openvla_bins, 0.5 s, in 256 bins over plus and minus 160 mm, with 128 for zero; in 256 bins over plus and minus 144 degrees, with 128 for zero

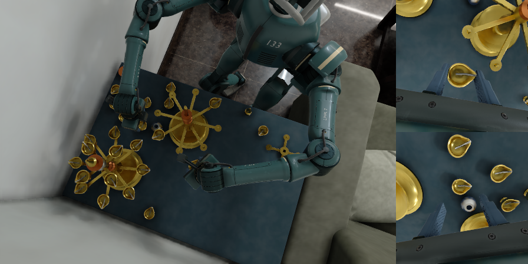R -224 -44 1038, 0 20 98, 26 -95 19, 63. L -10 116 931, -23 -5 97, 72 -68 14, 47. Base. Camera 1120, 0 -20 -98

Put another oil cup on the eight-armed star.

123 131 157 128 129 134 145 177 45 112 128 136 171 86 128 128 128
